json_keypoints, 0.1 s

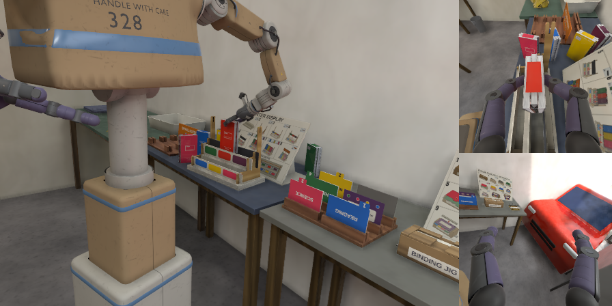R 305 -305 438, 81 55 -20, 58 -74 35, 126, tips 0 -74 146, 0 74 147. L -154 649 227, -81 9 -58, 12 99 -1, 24, tips 0 19 145, 0 -21 146. Base. Camera 712 -506 506, -57 77 -28, 79 61 5
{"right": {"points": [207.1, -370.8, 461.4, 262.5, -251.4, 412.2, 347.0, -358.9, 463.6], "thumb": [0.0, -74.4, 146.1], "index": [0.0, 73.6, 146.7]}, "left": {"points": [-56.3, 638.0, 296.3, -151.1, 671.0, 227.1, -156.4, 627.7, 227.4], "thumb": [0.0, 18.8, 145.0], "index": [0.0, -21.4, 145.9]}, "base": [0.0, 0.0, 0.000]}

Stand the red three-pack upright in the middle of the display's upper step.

{"right": {"points": [206.9, -370.9, 461.3, 262.4, -251.5, 412.1, 346.9, -359.0, 463.6]}, "left": {"points": [-55.7, 638.0, 291.5, -151.4, 663.8, 222.2, -154.9, 634.9, 222.4], "thumb": [0.0, -12.3, 128.9], "index": [0.0, 25.5, 115.0]}, "base": [-0.3, 0.1, 0.000]}
